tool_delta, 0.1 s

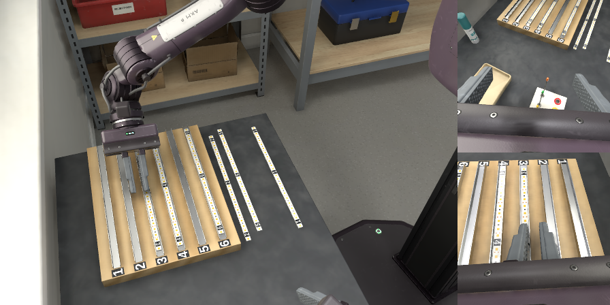R -189 696 549, 18 61 -77, -95 -8 -29, 15. L 54 571 221, -52 60 60, 78 5 62, 110. Camera 743, -1 74 68, 100 1 0

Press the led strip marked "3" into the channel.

R497500503500500499500 L500500500500500500500
